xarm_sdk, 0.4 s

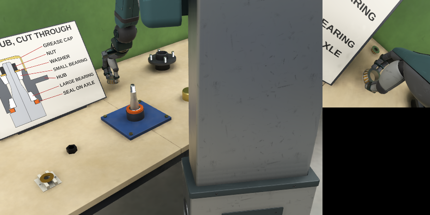R 574 320 47, 0 0 -100, 86 50 0, 38, tips 15 19 124, 24 71 125, 6 72 125. Base. Camera -648 213 599, 86 -5 -50, -9 -99 -5
arm.set_servo_cartesian([573.8, 320.2, 46.9, 179.7, -0.1, 120.3])
arm.set_gripper_position(333)
arm.move_thumb(15.4, 18.9, 124.5)
arm.move_index(23.9, 71.1, 125.2)
arm.move_middle(5.8, 71.9, 125.4)
base.move(0.0, 0.0, 0.0)

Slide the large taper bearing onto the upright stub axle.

arm.set_servo_cartesian([491.4, 295.1, 103.8, 179.9, -0.3, 122.7])
arm.set_gripper_position(200)
arm.move_thumb(17.2, 38.8, 120.4)
arm.move_index(22.9, 62.8, 123.5)
arm.move_middle(5.6, 62.1, 122.3)
